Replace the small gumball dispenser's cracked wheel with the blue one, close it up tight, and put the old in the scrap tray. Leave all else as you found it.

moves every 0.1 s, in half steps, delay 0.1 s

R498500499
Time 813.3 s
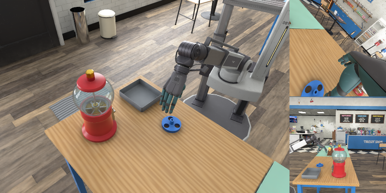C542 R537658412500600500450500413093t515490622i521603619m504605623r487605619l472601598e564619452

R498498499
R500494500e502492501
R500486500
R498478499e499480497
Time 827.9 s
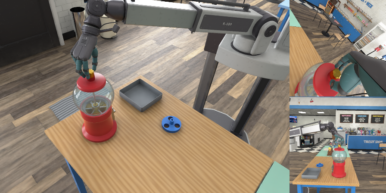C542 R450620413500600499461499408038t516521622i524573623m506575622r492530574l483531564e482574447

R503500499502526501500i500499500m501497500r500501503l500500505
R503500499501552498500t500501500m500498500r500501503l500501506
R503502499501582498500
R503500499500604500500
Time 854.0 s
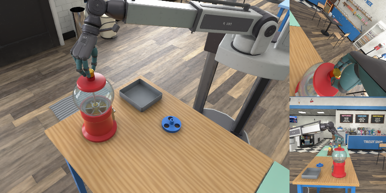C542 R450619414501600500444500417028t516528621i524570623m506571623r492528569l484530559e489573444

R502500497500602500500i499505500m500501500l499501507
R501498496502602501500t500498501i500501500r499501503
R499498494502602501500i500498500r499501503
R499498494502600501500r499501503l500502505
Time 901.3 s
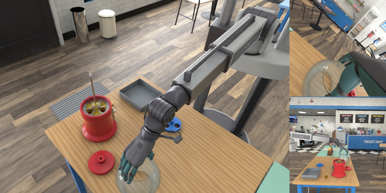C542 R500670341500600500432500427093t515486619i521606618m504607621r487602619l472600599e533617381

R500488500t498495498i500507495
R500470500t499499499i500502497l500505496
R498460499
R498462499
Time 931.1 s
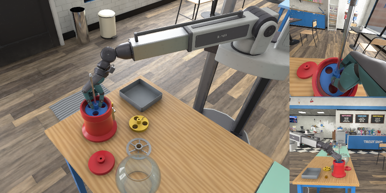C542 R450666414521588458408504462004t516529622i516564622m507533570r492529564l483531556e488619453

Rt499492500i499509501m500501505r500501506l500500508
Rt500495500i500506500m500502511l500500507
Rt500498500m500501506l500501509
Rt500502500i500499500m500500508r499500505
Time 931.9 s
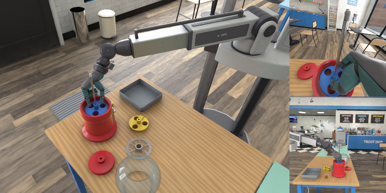C542 R449661415521588458408504462020t515520622i515575623m506535585r491530576l482532569e488616454

R501468572500498500500m500501502
R529474579500496500500t500499500
R550476581500494500500m500501501l501500501
R558478579500492500500
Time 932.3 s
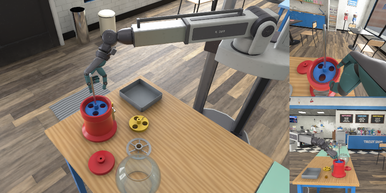C542 R454653434521588458409503460024t515518622i515578623m506536587r491531578l482532570e492608471

R571480559500492500500
R586482530500492500500
R590486494500492500500
R585490458500492500500
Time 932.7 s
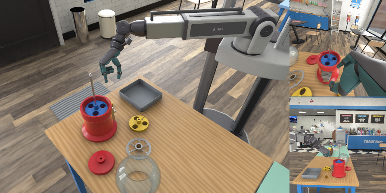C542 R469650442523588459411502455025t515518622i515578623m506536587r491531578l482532570e504605479

R578496432500492500500
R569502421500492500500
R561514418500492500500
R555526416498492499500
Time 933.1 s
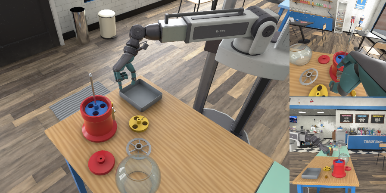C542 R485649428524589460413502450025t515518622i515578623m506536587r491531578l482532570e519605470

R545538417498494499500
R538552420500494500500
R532562423499494502500
R524570427499494502500
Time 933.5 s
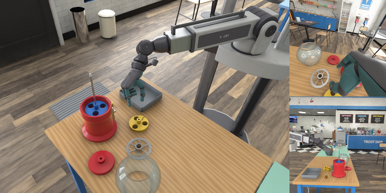C542 R495659410526588462416502446025t515518622i515578623m506536587r491531578l482532570e527611456

R515578433500492500500
R510582437500492500500
R505584441497494501500
R503584445499496502500
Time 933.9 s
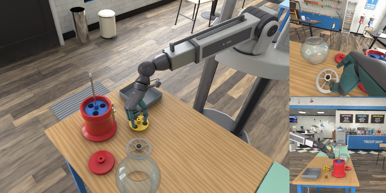C542 R499678394528588462419501441025t515518622i515578623m506536587r491531578l482532570e527630441

R501572455500496500500
R501554465
R500532478
R501514491
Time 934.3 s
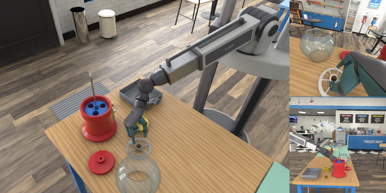C542 R499690387529588463421501439025t515518622i515578623m506536587r491531578l482532570e526639436

hold
hold
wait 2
R498500499500498500500
R497500501
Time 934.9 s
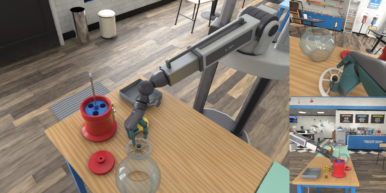C542 R499691386529588463421500439025t515518622i515578623m506536587r491531578l482532570e526640435

hold
hold
hold
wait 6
R499524497
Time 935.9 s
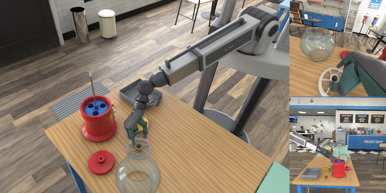C542 R499691387529588463421500439025t515518622i515578623m506536587r491531578l482532570e526640435

R499546497t500501500i500505499
R498552499t500505500i500502500
R498546499t500508500i500497500
R498528499t500510500i500492500
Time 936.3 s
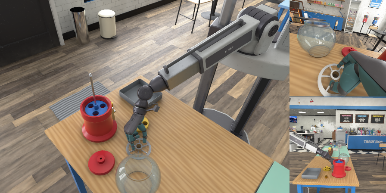C542 R499701386529588463421500439022t515522622i515580623m506536587r491531578l482532570e525649434

Rt500510500i500491500
Rt500509500i500493500
Rt500497500i500495500
Rt500501499i500492499m500500499r500500499
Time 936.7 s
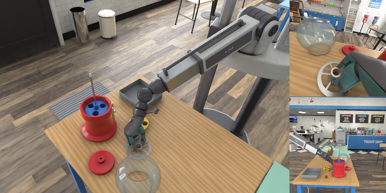C542 R499702386529588463421500439012t515529623i515574623m506536587r491531578l482532570e525650434

Rt500507497i501488498m500498496r500499496l501500497
Rt501514496i501488498m500498496l502499496
Rm500498496r500499496
Rm500498496r500499496l502499496
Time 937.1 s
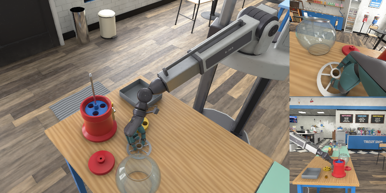C542 R499702386529588463421500439011t515527622i515570623m506535584r492530575l483531567e525650434

Rm500498496r500499496l501499496
Ri502488498m500499496r500499496l501499496
Rm500499496r500499496l501499496
R500496500m500499496r500499496l501500497
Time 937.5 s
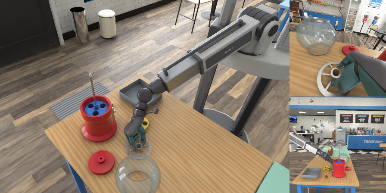C542 R499702386529588463421500439010t515527622i515570623m506533579r492529571l484530562e525650434

R500470500500502500500t501512496m500499496r500499496
R498442499500504500500m500499496r500499496l500501498
R493420503500504500500m500499496r500500496
R488406507500504500500
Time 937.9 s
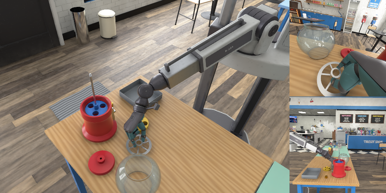C542 R498691387528588462420500440009t515527622i515570623m507532574r492528567l483530558e526640435

R485400509500506500500m500500497r500500497l500501499
R482396510500506500500
R479396510500506500500
R479396510500506500500m500501499r500501498
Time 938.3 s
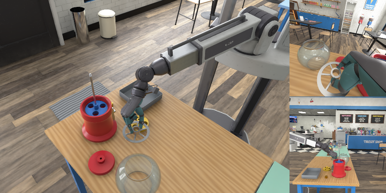C542 R494668389526588461417500444009t515527622i515570623m507532571r492528565l483531557e525621437

R479396510500506500500
R479396510500506500500
R479398510498506499500
R479398510498506499500
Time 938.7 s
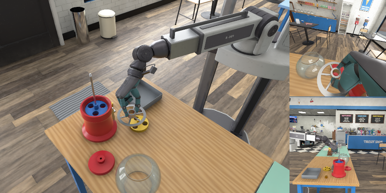C542 R490645392524588460414500448009t515527622i515570623m507533570r492529564l483531557e523602439

R478398512500506500500
R474398514500506500500
R467400517500506500500
R461404520500508500500
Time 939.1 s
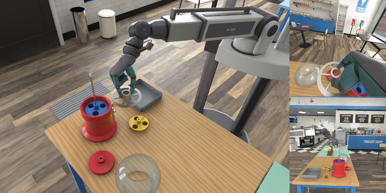C542 R485625395523588459412500452009t515527622i515570623m507533570r492529564l483531557e520588440

R449414526500508500500
R438428533500506500500
R425456542500504500500
R416486548499506502500
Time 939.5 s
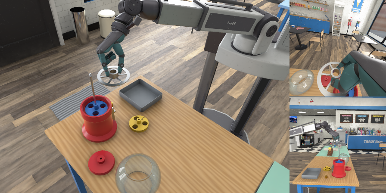C542 R471607403521588458410501457009t515527622i515570623m507533570r492529564l483531557e507570446

R412512550499506502500
R417526546500506500500
R436532535500506500500
R460530521
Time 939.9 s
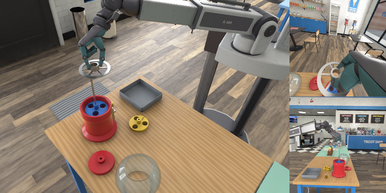C542 R455611412519588457408500460009t515527622i515570623m507533570r492529564l483531557e495572452

R479518510
hold
hold
hold
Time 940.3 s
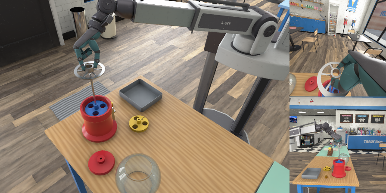C542 R450614414518588457408500461009t515527622i515570623m507533570r492529564l483531557e490575455

hold
hold
R502500497
hold
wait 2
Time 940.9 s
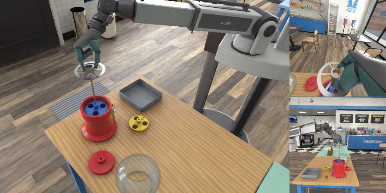C542 R451614414518588457408500461009t515527622i515570623m507533570r492529564l483531557e490575455

R499522497
R499550497
R499570497
R501580498
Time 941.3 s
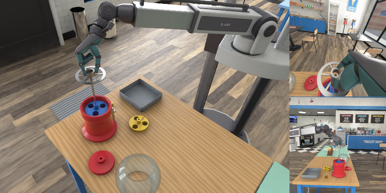C542 R451623414518588457408500461009t515527622i515570623m507533570r492529564l483531557e490584455

R501586498
R500586500
R498586499
R499584497
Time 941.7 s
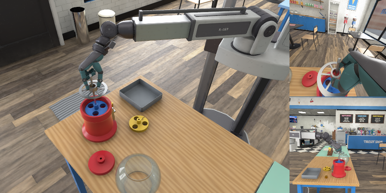C542 R451643414518588456408500461009t515527622i515570623m507533570r492529564l483531557e490600455

R501576498
R501564498
R500546500
R498528499
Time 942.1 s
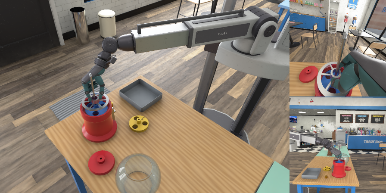C542 R451656414518588457408500461009t515527622i515570623m507533570r492529564l483531557e490610455

R501520498
R501518498
R501510498
hold
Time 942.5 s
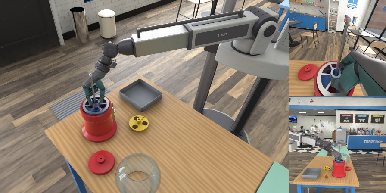C542 R451661414518588457408500461009t515527622i515570623m507533570r492529564l483531557e490615455

hold
R499508497
R499518497t501509498i501491499
R498520499t500503500i500497500
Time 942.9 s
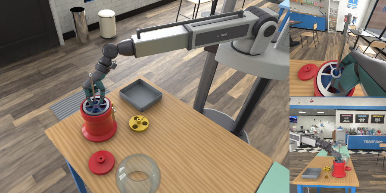C542 R451663414518588457408500461009t515528622i515571623m507533570r492529564l483531557e490617455

R500518500t500499500i500501500r500500499
R501512498r500500499
Rt500499500r499500500
Ri500501500r499500500
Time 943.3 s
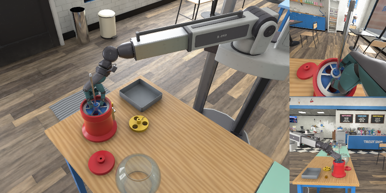C542 R451665414518588457408500461012t515526622i515572623m507533570r492529564l483531557e490619455

Rt500497500i500503500r500500499
Rt500492500i500507500m500500504r500500503l500499504
Ri500506500m500501506r500501506l500500504
Ri500503500m500502511l500500509
Rm500503509l500500505
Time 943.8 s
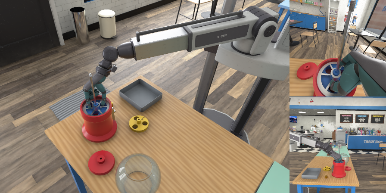C542 R451665414518588457408500461022t515519622i515579623m507533575r492529569l483531560e490619455

R499492502i500499500m500503505r499501503l500501508
R496472509m500501503r499501503
R492456523m500501503r500501503l500501505
R488454547r500501503
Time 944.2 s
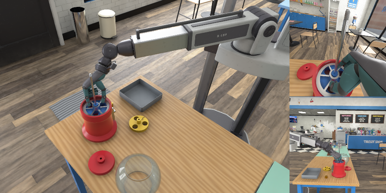C542 R450661416518588457408500461025t515517622i515578623m507536583r491531575l482531568e490617456

R492456567502498501500m499501502l500501502
R517454573505496503500m499500502r500500502l500501502
R540448570508492505500
R558446562510490507500
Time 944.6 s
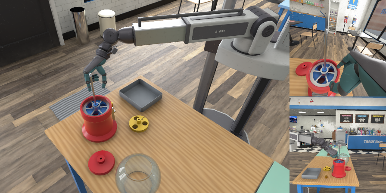C542 R452651430517590459409499459025t515517622i515578623m506536585r492531578l482532570e490608467

R564450537510490507500m500500501
R568468487512486508500
R567484439516484508500
R558500411514486507500
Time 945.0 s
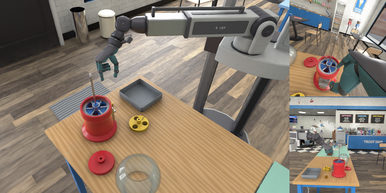C542 R465642434515594468413497451025t515517622i515578623m506536587r492531578l482532570e504598471

R545508403512488508500
R537514400510490507500
R535516399508492505500
R535518399507492504500
